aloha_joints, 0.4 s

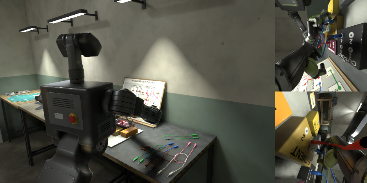R joints 63 5 -79 66 125 -57 -138, 427 196 69, 21 77 -61, -93 34 11, 0, tips 18 34 106, 20 55 108, 7 45 63, -10 43 56, -22 42 51. L joints 60 31 -42 48 116 -93 -146, 586 175 124, 45 -65 -62, 76 64 -12, 12, tips 18 -28 107, 17 -66 107, 7 -44 74, -10 -40 66, -21 -39 60. Torso joints 405. Base. Camera -566 -607 564, 87 46 -21, 46 -89 -4
[1.055, 0.542, -0.740, 0.846, 2.023, -1.619, -2.547, 0.13, 0.018, -0.028, 0.107, 0.017, -0.066, 0.107, 0.007, -0.044, 0.074, -0.010, -0.040, 0.066, -0.021, -0.039, 0.060, 1.092, 0.082, -1.384, 1.154, 2.177, -1.003, -2.415, 0.00, 0.018, 0.034, 0.106, 0.020, 0.055, 0.108, 0.007, 0.045, 0.063, -0.010, 0.043, 0.056, -0.022, 0.042, 0.051, 0.405, 0.000, 0.000, 0.000]

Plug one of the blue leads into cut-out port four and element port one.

[1.056, 0.541, -0.740, 0.846, 2.022, -1.619, -2.547, 0.13, 0.018, -0.028, 0.107, 0.017, -0.067, 0.107, 0.007, -0.044, 0.074, -0.010, -0.040, 0.066, -0.021, -0.039, 0.060, 1.089, 0.110, -1.383, 1.194, 2.171, -0.998, -2.401, 0.00, 0.019, 0.044, 0.102, 0.021, 0.045, 0.102, 0.007, 0.045, 0.063, -0.011, 0.042, 0.056, -0.022, 0.042, 0.051, 0.405, 0.000, 0.000, 0.000]
